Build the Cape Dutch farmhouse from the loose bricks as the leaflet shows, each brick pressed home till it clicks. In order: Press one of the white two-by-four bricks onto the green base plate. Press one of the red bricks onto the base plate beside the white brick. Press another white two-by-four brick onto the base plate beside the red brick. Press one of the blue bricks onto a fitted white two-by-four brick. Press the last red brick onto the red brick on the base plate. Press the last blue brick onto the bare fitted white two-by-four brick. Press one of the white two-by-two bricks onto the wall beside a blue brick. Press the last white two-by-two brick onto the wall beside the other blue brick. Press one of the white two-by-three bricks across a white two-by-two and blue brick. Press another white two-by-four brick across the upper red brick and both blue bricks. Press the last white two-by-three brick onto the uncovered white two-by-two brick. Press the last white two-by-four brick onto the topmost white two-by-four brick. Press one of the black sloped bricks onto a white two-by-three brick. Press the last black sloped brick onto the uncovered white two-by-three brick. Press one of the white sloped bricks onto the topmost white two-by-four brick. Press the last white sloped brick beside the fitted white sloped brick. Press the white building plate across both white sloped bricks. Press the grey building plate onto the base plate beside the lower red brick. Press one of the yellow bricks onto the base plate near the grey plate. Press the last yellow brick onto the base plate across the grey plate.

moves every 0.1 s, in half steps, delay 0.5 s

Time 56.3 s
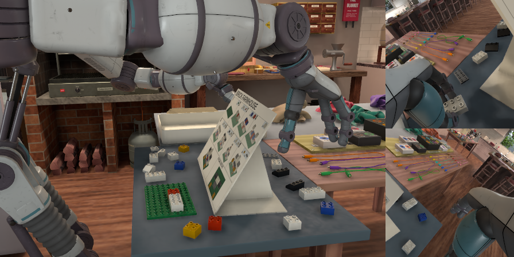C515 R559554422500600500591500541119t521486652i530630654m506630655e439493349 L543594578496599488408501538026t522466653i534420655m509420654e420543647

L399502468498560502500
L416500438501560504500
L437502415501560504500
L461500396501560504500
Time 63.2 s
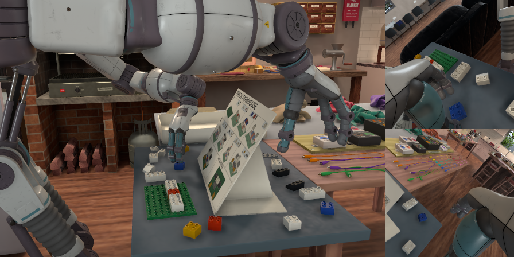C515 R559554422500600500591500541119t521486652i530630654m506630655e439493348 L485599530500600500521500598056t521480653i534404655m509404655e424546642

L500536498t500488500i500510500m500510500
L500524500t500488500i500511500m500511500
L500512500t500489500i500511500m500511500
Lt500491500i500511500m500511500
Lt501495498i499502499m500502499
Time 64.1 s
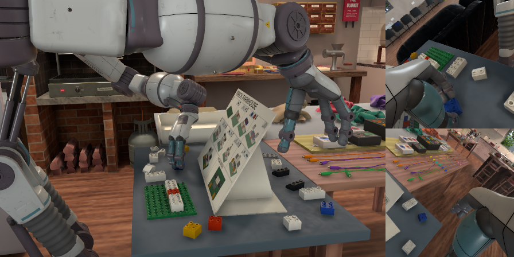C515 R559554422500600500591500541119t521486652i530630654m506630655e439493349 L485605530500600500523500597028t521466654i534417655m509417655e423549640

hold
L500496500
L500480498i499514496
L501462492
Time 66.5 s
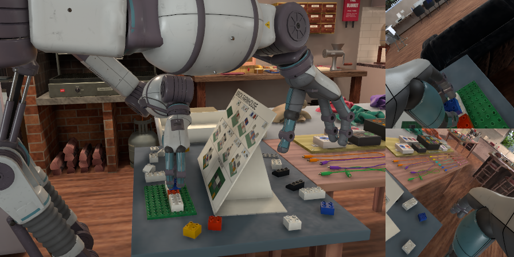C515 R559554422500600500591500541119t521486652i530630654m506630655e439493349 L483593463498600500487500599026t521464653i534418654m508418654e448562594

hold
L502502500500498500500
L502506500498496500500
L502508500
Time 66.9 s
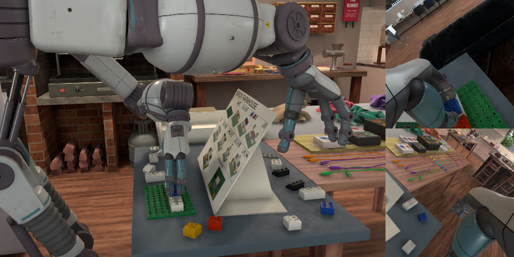C515 R559554422500600500591500541119t521486652i530630654m506630655e439493349 L483597462498600500487500599026t521464653i534418654m508418654e446563593

L502508500
L502508500
L500512500
L500520500
L500526500
L500526502
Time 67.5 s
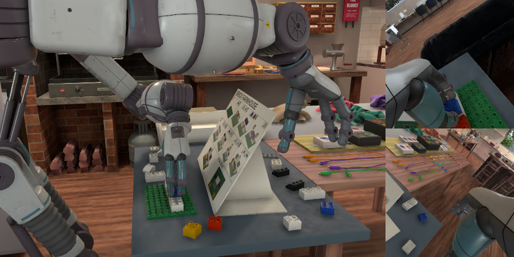C515 R559554422500600500591500541119t521486652i530630654m506630655e439493349 L484598462498600499485501599026t521464653i534418654m508418654e445564593

L500518502
hold
hold
L500510500t502486496i499507498m500507498
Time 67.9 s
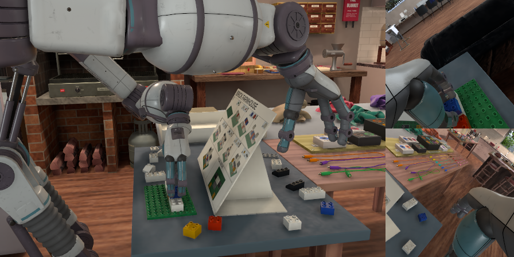C515 R559554422500600500591500541119t521486652i530630654m506630655e439493349 L484598462498600499485501599025t521464653i534418654m508418654e445564593

L500502500t500501500i500501500m500501500
L500500500i500499500m500499500
hold
Lt500499500i500499500m500499500
L500500500t500500499i500499500m500499500
L500494500t500505500i500495500m500495500
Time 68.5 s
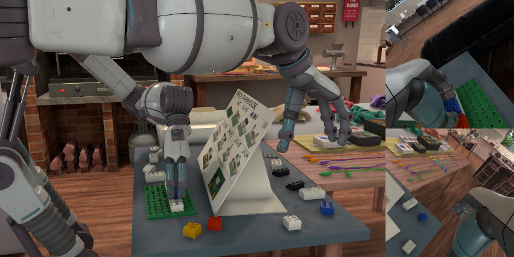C515 R559554422500600500591500541119t521486652i530630654m506630655e439493349 L484599462498600498485501599026t521464653i534418654m508418654e445565593

L500486500t500511500i500490500m500490500
L502470498t500514500i500488500m500488500
L507460491500498502500t500510500
L521460475500490500500i500497500m500496500
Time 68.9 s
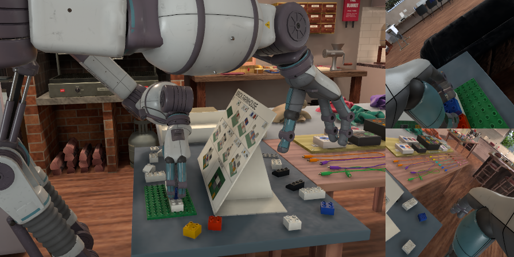C515 R559554422500600500591500541119t521486652i530630654m506630655e439493349 L484599462498600499485501599030t521466653i534416654m508416654e445565593

L533472461500480500500
L539488455500464500500e508506451
L537500457500450500500e509502459
L533506460500444498500e520490465
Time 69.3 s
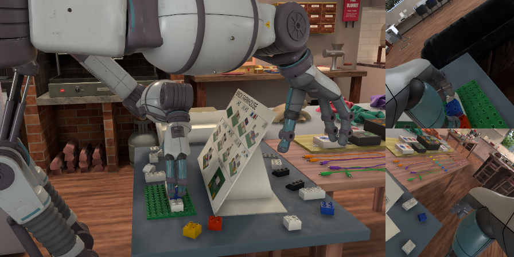C515 R559554422500600500591500541119t521486652i530630654m506630655e439493349 L484596462498600499485501599048t521475653i534407654m509407654e446564593

L535508459501442496500e528482464
L535512461501442496500e512498450
L533514460500442498500e491518433
L533516460500442498500
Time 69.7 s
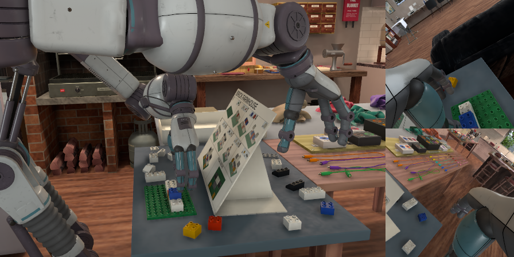C515 R559554422500600500591500541119t521486652i530630654m506630655e439493349 L490590455498600499471500596056t521481653i534404654m509403654e449563585

L533514460501442496500
L531516460504442498500
L531520462502444498500
L526524468502448498500e483510417
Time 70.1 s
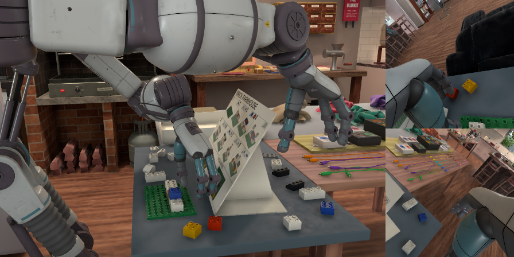C515 R559554422500600500591500541119t521486652i530630654m506630655e439493349 L497592447499600499435500576056t521481653i534404654m509403654e453561577

L521526475502454498500e485506431
L510518487502472498500
hold
L500502502502498498500
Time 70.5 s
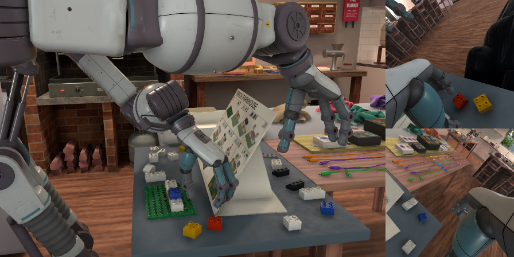C515 R559554422500600500591500541119t521486652i530630654m506630655e439493348 L504595438499600499410499544056t521481653i534404654m509403654e449566559

hold
L500500500
hold
hold
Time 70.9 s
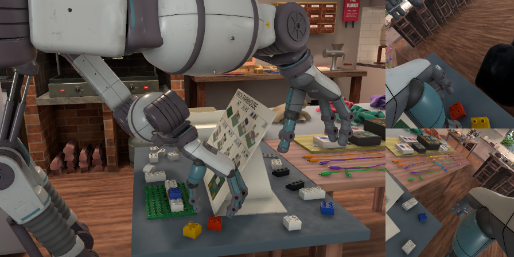C515 R559554422500600500591500541119t521486652i530630654m506630655e439493349 L509599433499600500401499515056t521481653i534404654m509403654e446568545

hold
L502518500500502500500t501497501i500501501m501501501
L502534500500504500500t501494501i500505501m501504501
L500538502t500491500i500508500m500508500
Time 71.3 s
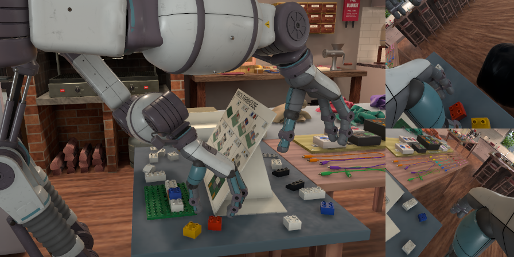C515 R559554422500600500591500541119t521486652i530630654m506630655e439493349 L509599433500600500401500514056t521481653i534404654m509403654e446568545

L500524500t500489500i500511500m500510500
L500512500t500489500i500511500m500511500
L500504500t500490500i500511500m500511500
Lt500491500i500506500m500511500
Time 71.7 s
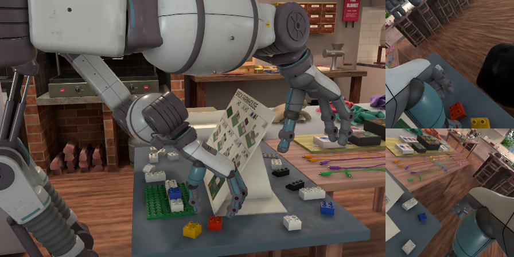C515 R559554422500600500591500541119t521486652i530630654m506630655e439493349 L509600433500600500401500514056t521480653i534404654m509403654e445568545

Lt500500499i500503499m500501499
Lt501489497i499506498m500504498
Lt502478493i498511496m499508495
Lt503470490i498515495m499513495
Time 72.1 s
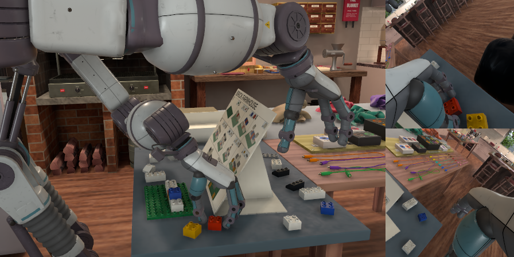C515 R559554422500600500591500541119t521486652i530630654m506630655e439493349 L509606433500600500401500515034t521469653i534415655m509414655e444570545

hold
L500496500t504471491i498515496m499513495
L500480500
L500460502500502500500e514488502
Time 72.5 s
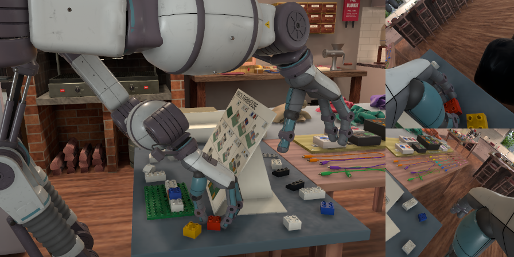C515 R559554422500600500591500541119t521486652i530630654m506630655e439493349 L509606433500600500401500515028t521468653i534419655m509418655e444570546

L493444509500508500500e520486518
L488442518500518500500
L485456522500536500500
L487470524500550500500e542466577
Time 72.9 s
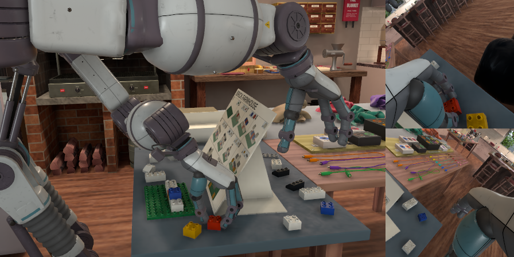C515 R559554422500600500591500541119t521486652i530630654m506630655e439493349 L509606433500600500401500515026t521465653i534420655m509419654e444570546

L485480522500558502500e558448589
L485486524500560502500e549450587
L483492526500560502500e532464577
L481492527500558502500e525466569
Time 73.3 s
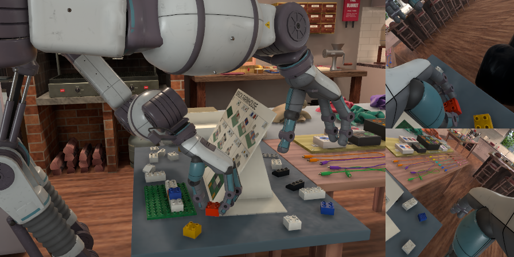C515 R559554422500600500591500541119t521486652i530630654m506630655e439493349 L508596435500600500402500521026t521465653i534420655m509419654e447568549

L481494527498558502500e524464563
L481496527498558502500
L483500528500560502500
L481500527500560502500
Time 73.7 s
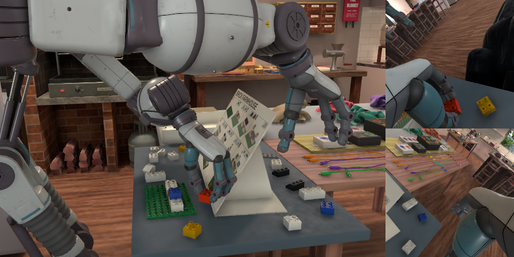C515 R559554422500600500591500541119t521486652i530630654m506630655e439493349 L504591440501600501418500557026t521465653i534420655m509419654e456559565

L481500527499558504500
L481500527499558504500
L483500528500560502500e508480515
L483502528500560502500e507488505
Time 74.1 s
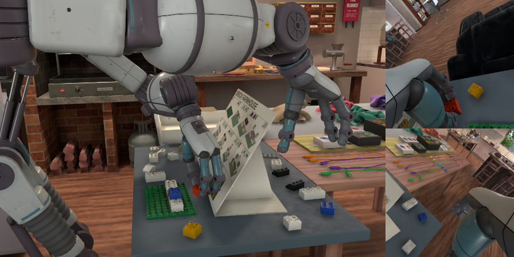C515 R559554422500600500591500541119t521486652i530630654m506630655e439493348 L500590445502600501447500585026t521465653i534420655m509419654e461552578

L479502527501558504500
L481502527500558502500
L481500525500560502500
L483502526502560502500i498516495
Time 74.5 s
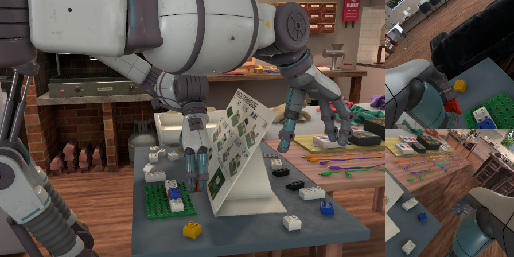C515 R559554422500600500591500541119t521486652i530630654m506630655e439493349 L496589451501600500487500599026t521465653i534420655m509419654e466544586

L481502527502558502500
L481504527502558502500
L481504527502560502500
L483506524502560502500
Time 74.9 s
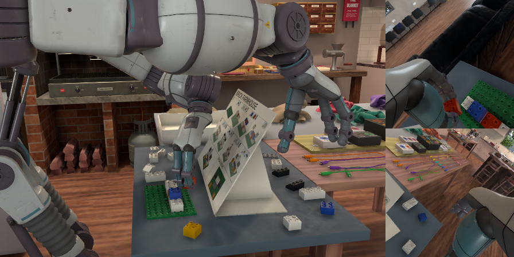C515 R559554422500600500591500541119t521486652i530630654m506630655e439493349 L492590456501600499528500596026t521465653i534420655m509419654e467541587

L481508525502558502500
L481512525502558502500e517480472
L483516522502558502500e516480470
L487520522502552502500e510488470
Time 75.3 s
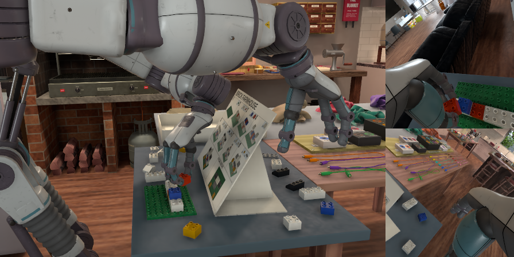C515 R559554422500600500591500541119t521486652i530630654m506630655e439493349 L489590462501600499565500576026t521465653i534420655m509419654e470538585

L490526513502534500500e495512478
L495530509e488522487
hold
L500508502
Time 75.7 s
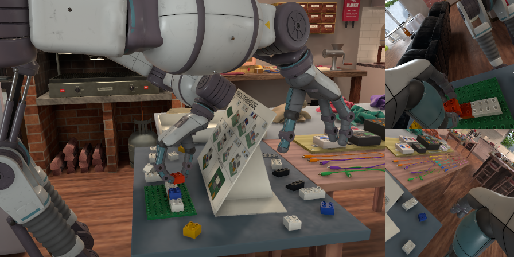C515 R559554422500600500591500541119t521486652i530630654m506630655e439493349 L485591467501600498590500543026t521465653i534420655m509419654e473535579

hold
hold
hold
L499502496502500502500
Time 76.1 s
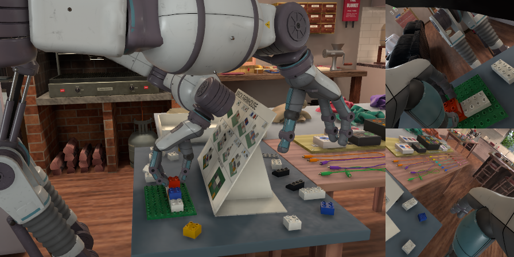C515 R559554422500600500591500541119t521486652i530630654m506630655e439493349 L482596470500600499598500519026t521465653i534420655m509419654e473536575

L499506492504498501500
L499508492
L499508496
L500510498
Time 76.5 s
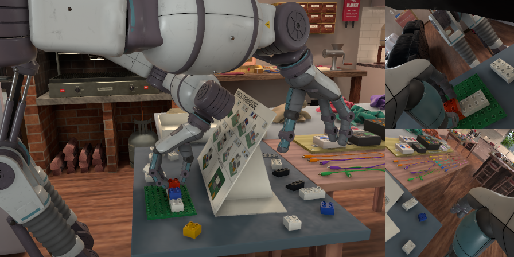C515 R559554422500600500591500541119t521486652i530630654m506630655e439493349 L482597471501600499598500519026t521465653i534420655m509419654e473536575

L500514500e489522495
L500516500e483530494
L500522500e481532494
L500518500e487518496
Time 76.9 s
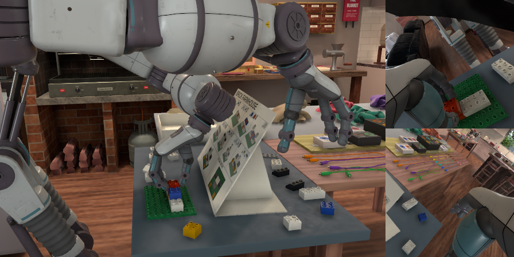C515 R559554422500600500591500541119t521486652i530630654m506630655e439493349 L482598470500600501598500520026t521465653i534420655m509419654e473537573

hold
hold
hold
hold
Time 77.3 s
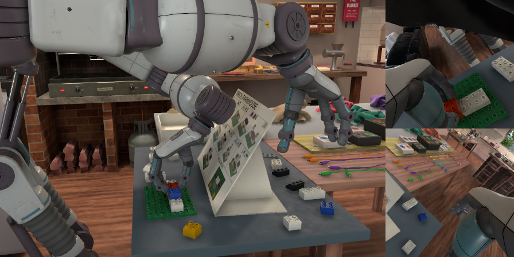C515 R559554422500600500591500541119t521486652i530630654m506630655e439493349 L482600469500600501598500520025t521465653i534420655m509419654e471540573

Ri501500500
Ri502500500m502500500
Ri503500500m503500500
hold
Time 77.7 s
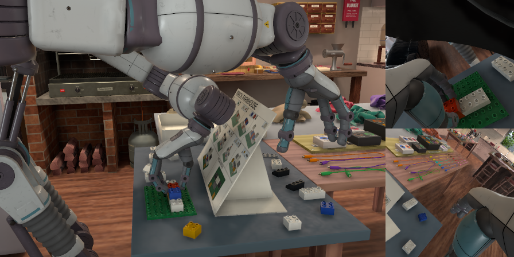C515 R559554422500600500591500541119t521486652i530630654m506630655e439493349 L482600469500600501598500520025t521466653i534420655m509419654e470541572

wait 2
Ri501500500
hold
R507510505500494500500t500503501i501494501m500497500 L500512500t502485496i499508498m500507498
R516524516500486500500t500506501i500490501m500493500 L500504500t500501500i500501500m500501500
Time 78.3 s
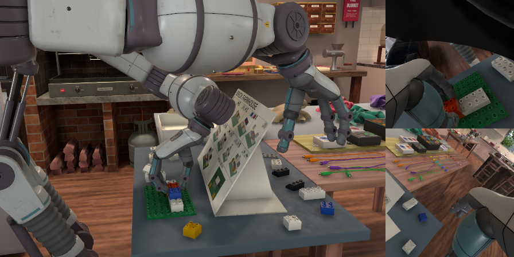C515 R559554422500600500591500541119t521486652i533629654m509630655e439493349 L482600469500600501598500520025t521466653i534420655m509419654e470541572

R526544529500476500500t500510501i500488500m500490500e544494511 L500502500i500499500m500499500
R535558540500468500500t500511501i500489500m500489500e567486518 L502502500
R540568545500462500500t500511500i500490500m500489500 L502502500t500499500i500499500m500499500
R542570547500460500500t500511500i500490500m500489500 L502500500t500500499i500499500m500499500
R542570549500460500500t500511500i500489500m500489500 L500496500t500504500i500495500m500495500
R542572549500462498500t500511500i500489500m500489500 L500492500t500508500i499489499m500490500
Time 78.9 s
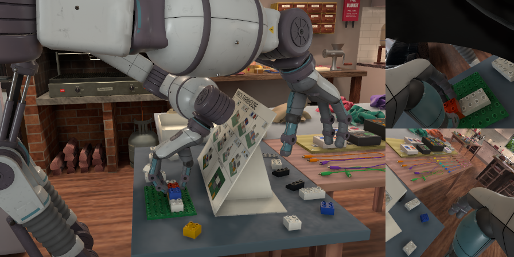C515 R561557424500600500588500547112t522491653i534621655m509626654e441492349 L482600469500600501598500520028t521468653i535420655m509419654e470542572

R541574549500462498500t500511500i500495500m500489500 L501480504t501508500
R540574547500460500500t500510500i500495500m500490500 L499464510t501504500i499495500m500496500
R540572547500460500500t500503500i500496500m501495500 L500452528500496500500
R538570546500462500500t500502500m501496500e601496580 L501446558500486500500
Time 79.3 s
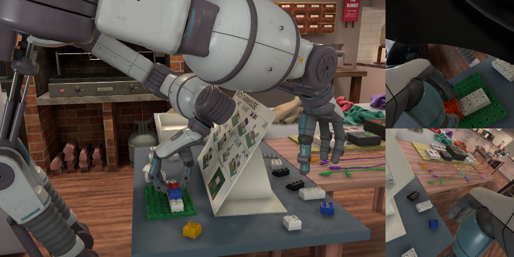C515 R569571433500600499572500569085t522505653i534608655m509612654e457486353 L482600469500600501598500520031t521468653i535418655m509417654e470542572

R529564539500466500500t500499500i500499500m500499500e580510571 L501448587500474502500
R522552527500472498500t500505499i500498499m500496499 L499454603498468502500
R510534517500482498500t499500500i500499500m500499500 L500456611498466500500
R501520504t500501500m500499500 L498462611500464502500e456492627
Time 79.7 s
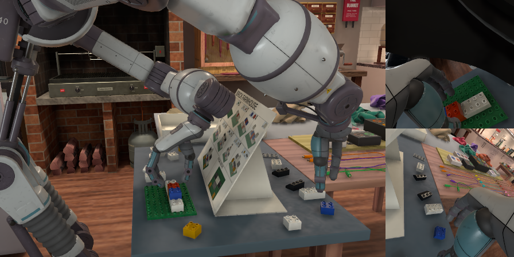C515 R577586443500600499550501587061t522517653i534599655m509599655e481475366 L482594471500600501598500520047t521476653i534408654m509408654e471540573

R500502500t500500501m500501500 L500460611500464502500e453486623
Rt500501500m500501500 L500462611500466502500e444484618
L500462611500466502500
L500462611500464500500
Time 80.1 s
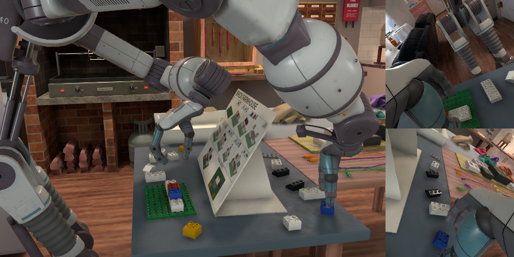C515 R583598451500600499529500596056t522519653i534596654m509596654e499476380 L483584489500600500593500537046t521475653i533409655m509409654e468538592

L500462611500464500500
L500462611500466502500
L502460611500466502500e423468592
L500462611500466500500e419464589
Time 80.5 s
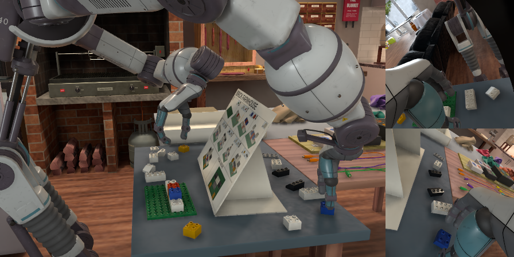C515 R583600451501600499527500596056t521519654i534596655m509596654e500478382 L482575512500600500580500560046t521475653i533409655m509409654e457536618

L500462611500466500500e414464581
L500462611500466500500e413466574
L502460611500464500500e412462568
L500462611500464502500e411462562
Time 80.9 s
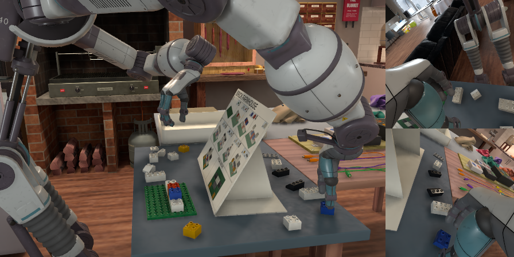C515 R583599451501600499527500596056t521520653i534596655m509596654e500478382 L483567535500600500563500578046t521475653i533409655m509409654e442532639

L500460611502466502500e410458556
L500460611502466500500
L500460611500466500500
L500462611500464500500
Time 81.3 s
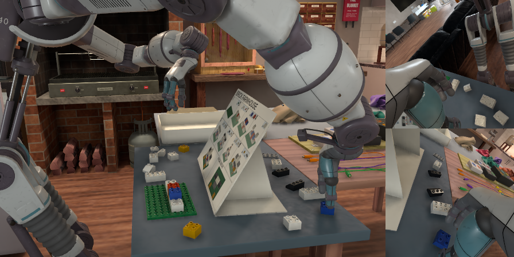C515 R583599451501600499528500596056t521520653i534596655m509596654e500478382 L483559558500600500541500591046t521475653i533409655m509409654e424524657

L500462611500464500500
L500460609502466500500e421454528
L500460609502466500500e426454523
L502460611502466500500e430458519
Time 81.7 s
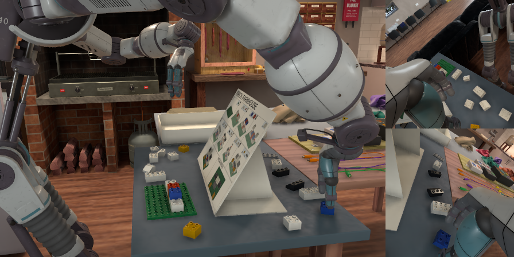C515 R583599451501600500528500596056t521520653i534596655m509596654e500478382 L483551578500600500520500598046t521475653i533409655m509409654e405516668

L500462609500466500500e433464514
L499460607500466500500e439464512
L500466595502470500500
L501474574502476500500
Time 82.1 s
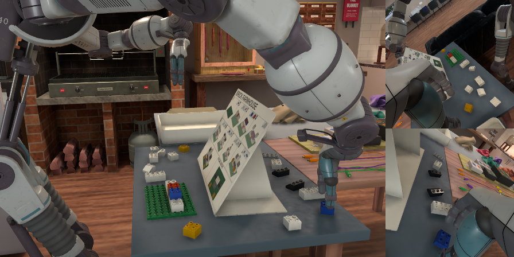C515 R583599451501600499528500596056t521520653i534596655m509596654e500478382 L483542604500600500492500600046t521475653i533409655m509409654e387508675

L502482548502484500500
L501492522500492500500
hold
hold
